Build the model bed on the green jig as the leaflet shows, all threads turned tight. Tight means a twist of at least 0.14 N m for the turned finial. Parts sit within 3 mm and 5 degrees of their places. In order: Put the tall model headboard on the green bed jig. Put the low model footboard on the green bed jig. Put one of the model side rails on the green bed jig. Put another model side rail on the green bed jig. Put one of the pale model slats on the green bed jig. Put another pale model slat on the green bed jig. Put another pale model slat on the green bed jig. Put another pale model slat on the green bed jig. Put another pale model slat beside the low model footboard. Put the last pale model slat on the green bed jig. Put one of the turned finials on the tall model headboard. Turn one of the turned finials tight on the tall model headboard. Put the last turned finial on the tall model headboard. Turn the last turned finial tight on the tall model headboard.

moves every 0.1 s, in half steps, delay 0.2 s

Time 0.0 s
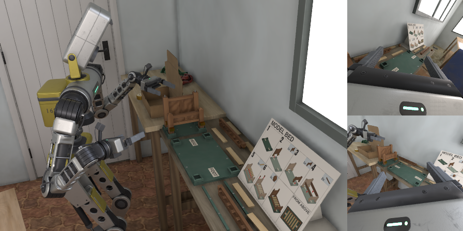C526 R450666546561510579576464446110e370709529 L480670665579514441441495419110e382709703

hold
L509496511503500503500
L525492529508498510500
L538486547514498518500
L545482557519496525500
L537482554520496524500
L525486540518496523500
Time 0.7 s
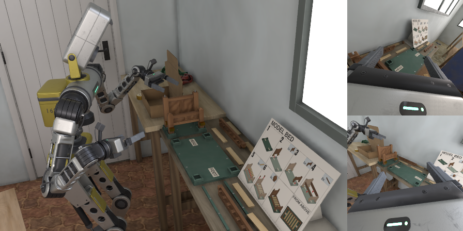C526 R450666546561510579576464446110e370709529 L486667672578526443442495418110e389705710

L510488526517496521500
L502486521517496521500
L497482520518496523500
L494476524519496527500
L490474523520494529500
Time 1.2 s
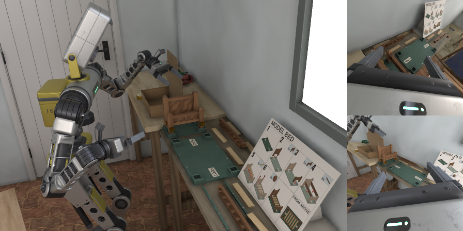C526 R450666546561510579576464446110e370709529 L490663681572551453446498416110e403688726

L489478520520494529500
L488484513516496524500
L493490509512496519500
L495494504507498512500
hold
